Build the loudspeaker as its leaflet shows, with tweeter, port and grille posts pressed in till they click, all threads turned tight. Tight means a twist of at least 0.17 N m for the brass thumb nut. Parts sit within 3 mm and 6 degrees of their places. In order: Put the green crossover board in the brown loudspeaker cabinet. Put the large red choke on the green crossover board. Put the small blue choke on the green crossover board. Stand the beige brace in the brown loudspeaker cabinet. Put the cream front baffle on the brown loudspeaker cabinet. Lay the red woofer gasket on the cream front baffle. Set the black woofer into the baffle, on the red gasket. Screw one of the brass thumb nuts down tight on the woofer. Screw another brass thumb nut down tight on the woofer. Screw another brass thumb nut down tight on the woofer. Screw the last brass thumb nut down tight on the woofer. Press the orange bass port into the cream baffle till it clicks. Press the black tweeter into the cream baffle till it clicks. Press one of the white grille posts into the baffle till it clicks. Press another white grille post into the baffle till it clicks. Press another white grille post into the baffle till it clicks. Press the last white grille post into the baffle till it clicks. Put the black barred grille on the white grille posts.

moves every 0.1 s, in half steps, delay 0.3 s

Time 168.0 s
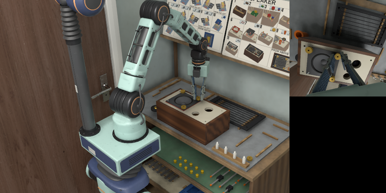C531 R548738642501600500585499447023e500612594

R498500499500606500500
R498500499500608500500
R498500499500608500500
R500500500500608500500
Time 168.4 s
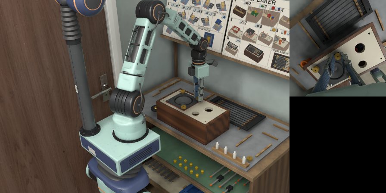C531 R548738642500600500521500402023e495613598

R500500500499610502500
R500500500500608500500e472510529
R499498502500606500500
R499498502498608499500
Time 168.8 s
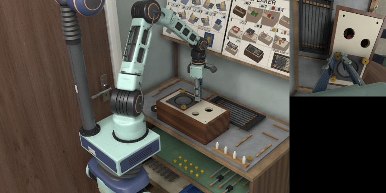C531 R548738642500600500444500417023e491614603

R500498500498606499500
R500498500500592500500
R500498500500574500500
R500498500500544500500
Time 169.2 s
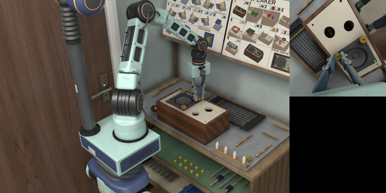C531 R548738642500600499400500490023e485616608

hold
hold
R500498500500500500510
R500498500500500500508
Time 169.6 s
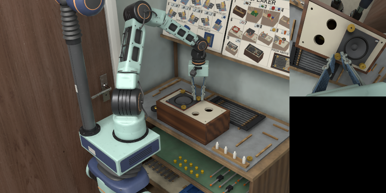C531 R548738642500600499402500517023e483618611

hold
hold
R500502500500494500500
R500502500500470500500
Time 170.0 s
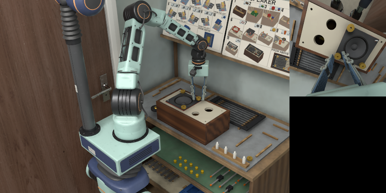C531 R548737642500600499402500517031e483618611

R500500500500440500500
R500498500500414500500
R500500500500398500500
R500500500500392500500
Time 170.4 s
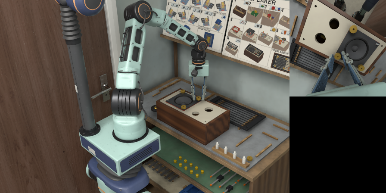C531 R548737642500600499401500486031e485617609

R500500500500390500500
R498500499500390500500
R500500500500390500500
R500500500500390500500
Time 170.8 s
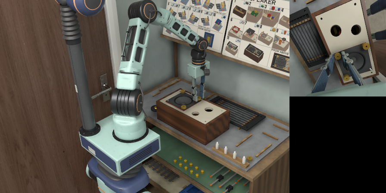C531 R548738642500600499433500426031e490614604

R500500500500390500500
R500500500500390500500
R500500500500390500500
R500500500500388500500
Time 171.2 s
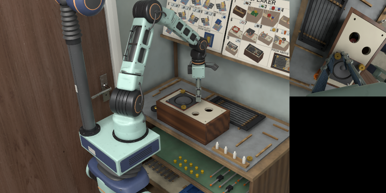C531 R547738642501600499510499400031e495613599

R500500500499392502500
R500500500499390502500
R500500500500390500500
R500500500500390500500e515500484
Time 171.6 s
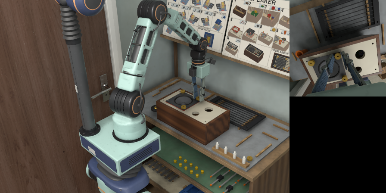C531 R547738642500600499580499440031e500612594

R500500500500390500500
R500500500500390500500
R501498498500390500500
R500500500500390500500
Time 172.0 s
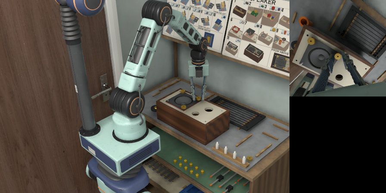C531 R547738642501600499596500528031e504612591

R500500500500388500500
R500500500499390502500
R500500500499390502500
R500502500502390501500
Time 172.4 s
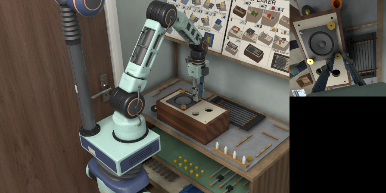C531 R547738642501600499544500590031e508612586

R500500500502392501500
R500500500500406500500
R500500500500430500488
R500500500500488500500
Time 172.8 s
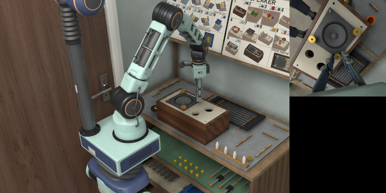C531 R547738642500600499466501594031e514614582

R500500500500544500500
R500500500500584500500
R500500500500602500500
R500500500500610500495e471492525
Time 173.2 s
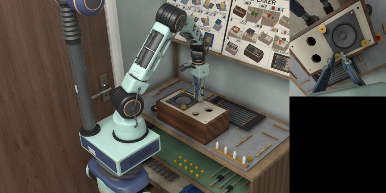C531 R547738642500600499469501595023e515614581

R500500500500610500500
R500500500498612499500
R500500500498612499500
R500500500500610500500
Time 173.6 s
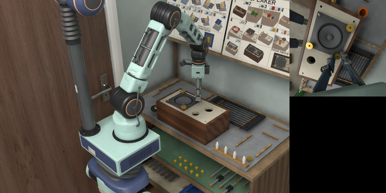C531 R547738642500600500548500588023e509613586

R500500500500608500500
R500500500500612500500
R500500500500612500500
R498500499500612500500
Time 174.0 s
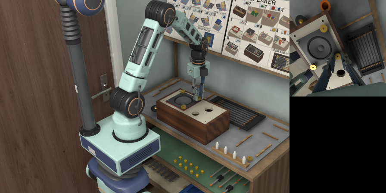C531 R547738642500600500597500524023e505612590

R498500499500610500500
R498500499500612500500
R498500499500610500500
R500500500499612502500
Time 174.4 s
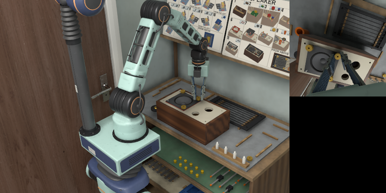C531 R548738642500600500583500445023e500612594

R500500500499612502500
R498500499500612500500
R498498499500608500500
R498498499500608500500e472508527
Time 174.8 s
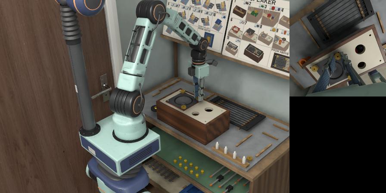C531 R548738642500600499515500401023e496613598

R500498500500610500500
R500498500498610499500
R500498500498610499500
R500498500500612500500
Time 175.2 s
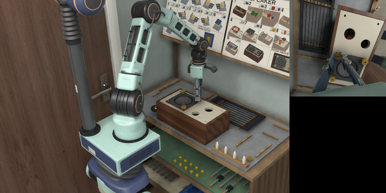C531 R548738642500600500447500416023e490614603

R500498500500610500500
R500498500500594500500
R500498500500576500500
R500498500500544500500
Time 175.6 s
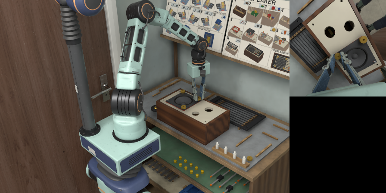C531 R548738642500600500402500481023e485616608

hold
hold
R500498500500500500510
R500498500500500500508
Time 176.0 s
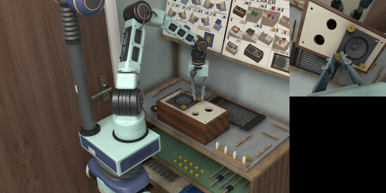C531 R548738642500600500402500517023e483618610

hold
hold
R500502500500494500500
R500500500500470500500
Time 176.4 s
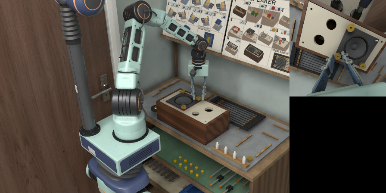C531 R548737642500600500402500517031e483618610

R500500500500442500500
R500500500500414500500
R500500500500398500500
R500500500500392500500
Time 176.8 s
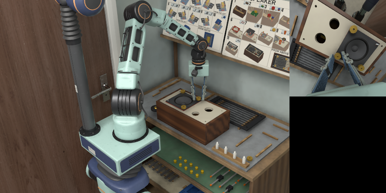C531 R548737642500600500401500487031e484617609

R500500500500390500500
R500500500500388500500
R500498500500388500500
R500500500500392500500
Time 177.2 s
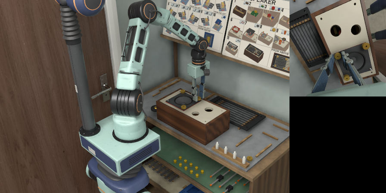C531 R548738642500600499433500426031e490614604

R500500500500390500500
R500500500500390500500
R498500499500390500500
R500500500500390500500
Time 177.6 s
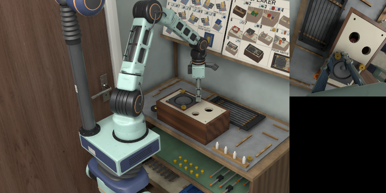C531 R548737642500600499520499402031e495613599

R500500500500390500500
R500500500500390500500
R500500500500392500500
R500500500500392500500
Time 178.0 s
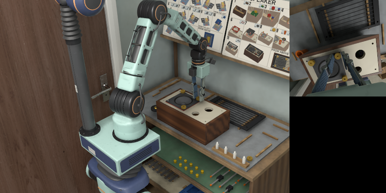C531 R547738642501600499580499440031e500612594

R500500500500390500500e515502487
R500500500499390502500
R500500500500388500500
R500500500500390500500
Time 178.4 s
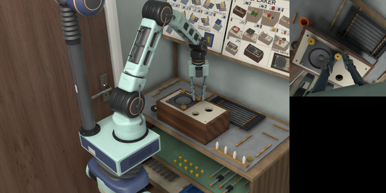C531 R547738642500600499596500528031e504612590

R500500500500390500500
R500500500500392500500
R500500500500388500500
R498500499500388500500
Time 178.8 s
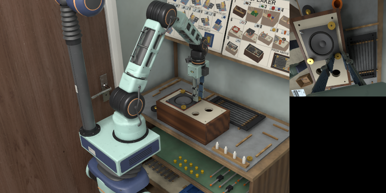C531 R547738642501600499554500584031e508612587

R500500500500394500500
R500500500499406502500
R500500500500430500484
R500502500500484500500
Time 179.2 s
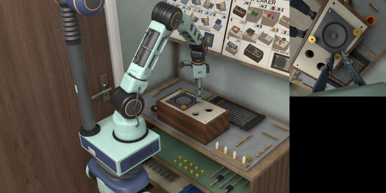C531 R547738642501600499475501597031e513613582

R500500500500540500500
R502500501500578500500
R500500500500594500500
R500500500500602500500
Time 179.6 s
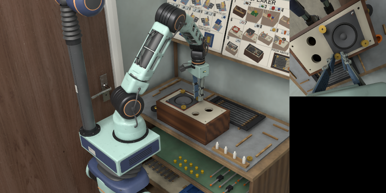C531 R547738642500600499460501592023e514614581

R500500500500602500490
R500500500500602500500
R500500500500602500500
R501500498500602500500
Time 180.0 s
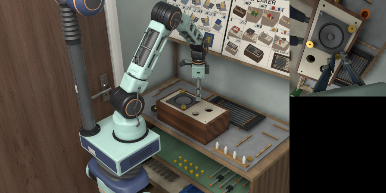C531 R547738642500600499541501591022e510613585

R501500498498602499500
R501500498498602499500
R500500500500602500500
R498500499500602500500e473498522
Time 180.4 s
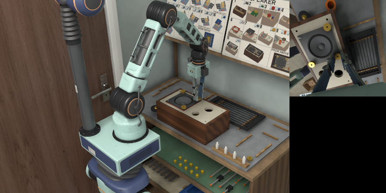C531 R547738642500600500589500547022e506612589

R498500499500602500500
R498500499498604499500
R498500499498602499500
R498498499500602500500
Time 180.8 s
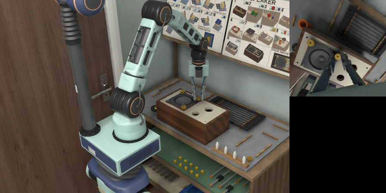C531 R548738642500600500596500472022e501612593

R498498499500602500500
R498498499500600500500
R498498499500602500500
R498498499500602500500
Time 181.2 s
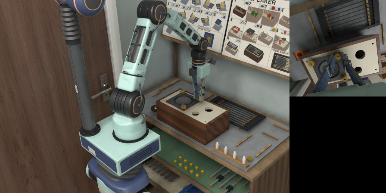C531 R548738642500600500550500414022e497612597

R497498500500602500500
R497498500500588500500
R497498500500568500500
R499498502500542500500
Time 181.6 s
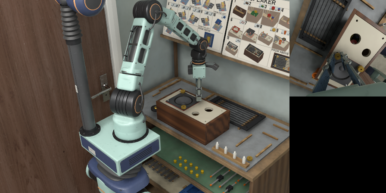C531 R548738642501600499469500405022e493613601

hold
hold
R500498500500502500510
hold
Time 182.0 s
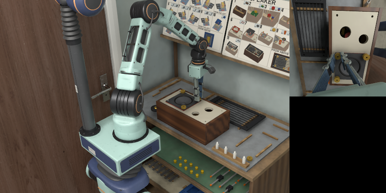C531 R548738642501600499447500415022e491614603

hold
hold
R500498500
R500480497
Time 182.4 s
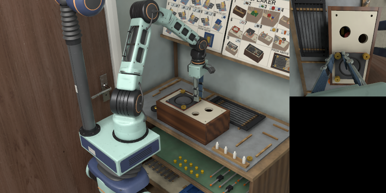C531 R548737642501600499447500415032e491614603

R502460494500498500500
R513450477500492500500
R523456457500486500505
R536474430499478502500
R547490413499472502500
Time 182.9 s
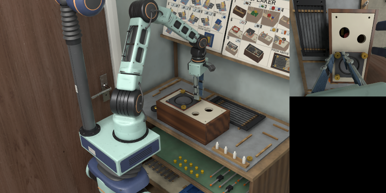C531 R548732641501600499448500415032e489611598

R553500405500470500500
R554500403500470500500
R553500402500468500500
R551500403500468500500
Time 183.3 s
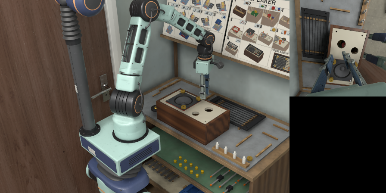C531 R557727625500600499463499407037e493608590

R551500403498468499500
R553500402498470499500
R553500402498468499500
R551500403499468502500
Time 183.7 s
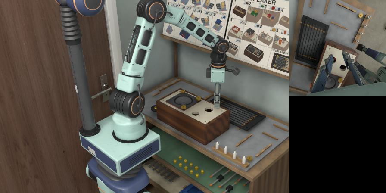C531 R568727604500600500486500401037e500607582

R551504403497470500500e540512480
R553512402498470499500e543516480
R551526408498470499500
R546544417500472500500
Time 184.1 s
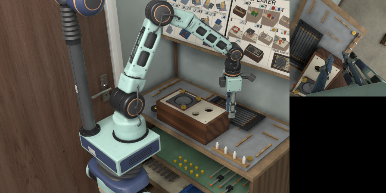C531 R581727581499600499512500401037e508609576

R538570431500478500500
R530590445500482497500
R517596468500490497500
R508596483498494499500
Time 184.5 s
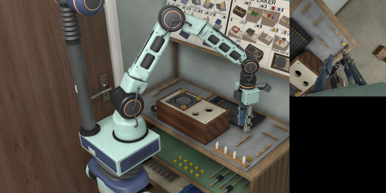C531 R590737563499600500532500405037e521615571

R502578494
R501552498
R499524502
R499508502
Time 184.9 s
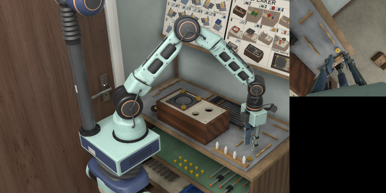C531 R593755558499600499537500407037e532625570

hold
hold
R503516502
R503530502
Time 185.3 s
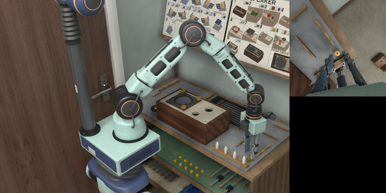C531 R593760558499600499537499407037e534626570

R503536502
R500532500501500498482
R500520500
hold
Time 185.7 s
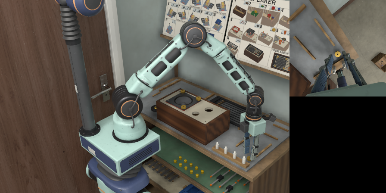C531 R593765558499600499537499407037e536629570

hold
hold
hold
R500496500500500500495
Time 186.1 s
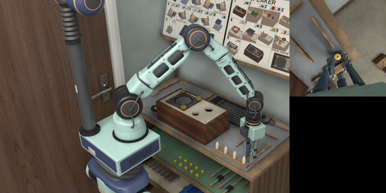C531 R593767559500600500537500407023e538630569

R500478500
R500454500
R499426502
R495404506499496502500
R486394515499488502500
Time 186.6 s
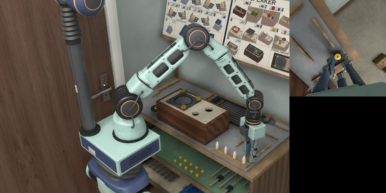C531 R593764559500600500537500407022e535628569

R475400526500480500500
R457414543500468500500
R443432557499456502500
R434454570499448502500
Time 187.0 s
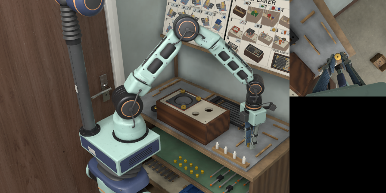C531 R591744561500600499542499409022e522616569

R428474574500444503500
R426488577500440503500
R425496578500440503500
R422500582500440500500
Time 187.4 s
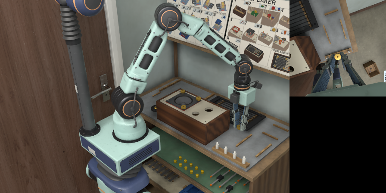C531 R579731574501600499570499429022e507606569

R425500578500440500500
R422500579502440501500
R425500578500442503500
R425500578500440503500
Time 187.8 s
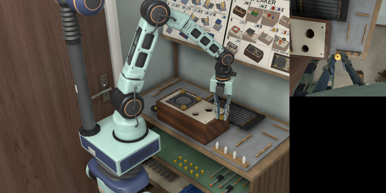C531 R562730590501600499594499467022e498602570

R425500578502440501500
R423500577502440501500
R422500579502440501500
R425500578500440500500
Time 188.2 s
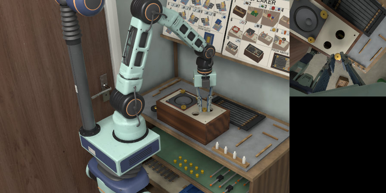C531 R544730609501600499599500517022e491601571

R425500578500440500500
R424500580502440501500
R423502577500442503500
R429502569500446503500
